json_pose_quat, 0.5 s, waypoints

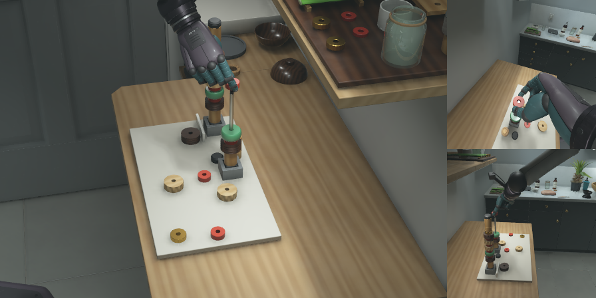R 646 143 254, 45 17 -87, 36 -93 0, 14, tips 17 25 125, 16 64 126, 7 44 65, -10 42 57, -21 41 52. Base. Camera 815 -1091 1061, -12 78 -62, 99 15 1
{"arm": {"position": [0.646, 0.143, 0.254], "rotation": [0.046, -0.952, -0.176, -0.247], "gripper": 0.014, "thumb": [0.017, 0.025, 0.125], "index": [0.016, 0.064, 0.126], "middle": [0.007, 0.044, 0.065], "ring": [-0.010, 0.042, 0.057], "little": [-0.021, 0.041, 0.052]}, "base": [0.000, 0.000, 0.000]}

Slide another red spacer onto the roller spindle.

{"arm": {"position": [0.646, 0.143, 0.187], "gripper": 0.000, "thumb": [0.017, 0.033, 0.123], "index": [0.017, 0.055, 0.124]}, "base": [-0.001, 0.000, 0.000]}
